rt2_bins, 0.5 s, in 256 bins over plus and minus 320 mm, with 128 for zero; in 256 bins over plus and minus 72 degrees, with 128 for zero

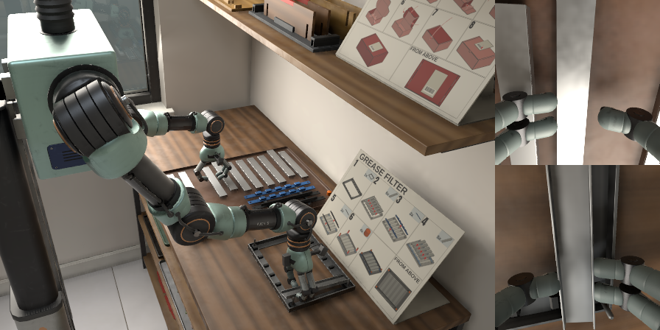R 523 -211 17, -2 -21 -98, 1 -98 21, 23, tips 0 -21 129, 12 19 130, -12 19 130. L 491 387 20, 0 0 -100, -100 0 0, 32, tips 0 25 129, 12 -24 130, -12 -24 131. Base. Camera 28 -943 974, 35 77 -53, 92 -40 2

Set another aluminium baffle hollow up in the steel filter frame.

0 129 128 124 128 125 128 239 128 128 128 128 128 128 128 128 128 123 128 123 128 128 128 189 128 128 128 128 128 128 128 128 128 128 128 128
